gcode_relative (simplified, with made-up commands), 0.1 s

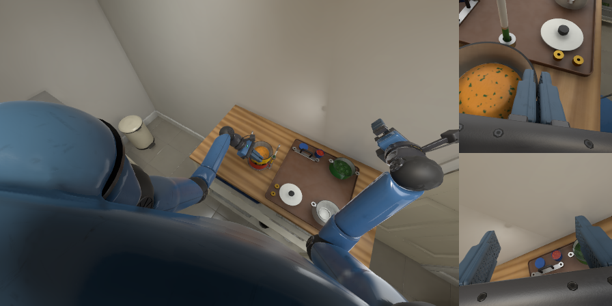R 582 -307 1338, 90 -14 -41, -27 -92 -28, 94. L 529 50 993, 2 -83 -56, -100 1 -6, 8. Base. Camera 92 27 1754, 46 21 -86, 41 -91 0

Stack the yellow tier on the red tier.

T2 G91 G1 X0.1 Y-0.4 Z-6.9 A0.0 B0.0 C0.0 S0.1
